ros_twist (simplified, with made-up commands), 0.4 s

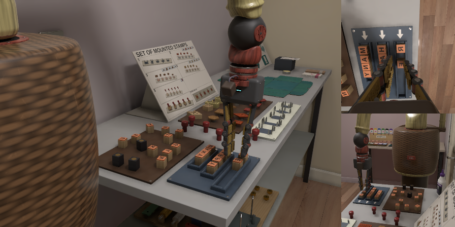R 536 -215 58, 0 1 -100, 5 -100 -1, 25. Camera -181 -488 395, 79 52 -32, 55 -84 1

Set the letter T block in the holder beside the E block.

twist: {linear: {x: 0.073, y: 0.212, z: 0.029}, angular: {x: -0.01, y: -0.01, z: 0.13}}
gripper: {position: 0.025}
